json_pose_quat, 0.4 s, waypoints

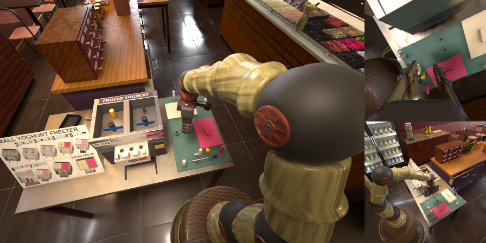R 468 61 241, 0 1 -100, 93 -37 0, 40. Base. Camera 46 177 888, 57 -12 -81, -21 -98 0
{"arm": {"position": [0.468, 0.061, 0.241], "rotation": [0.003, -0.826, -0.563, -0.003], "gripper": 0.040}, "base": [0.000, 0.000, 0.000]}

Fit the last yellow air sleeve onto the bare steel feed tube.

{"arm": {"position": [0.412, -0.033, 0.127], "rotation": [0.000, -0.820, -0.573, -0.002]}}
